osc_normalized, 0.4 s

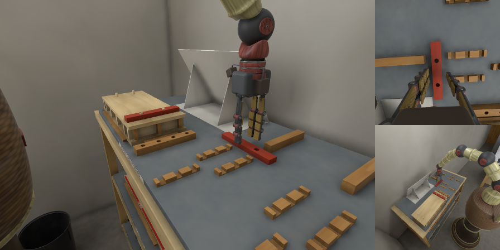R 671 -306 67, 1 0 -100, -97 26 -1, 49. Base. Camera 184 -571 321, 64 67 -38, 71 -70 -3

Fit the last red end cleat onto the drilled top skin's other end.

[0.008, 0.000, -0.132, 0.000, 0.000, 0.000, 0.25, 0.000, 0.000, 0.000]
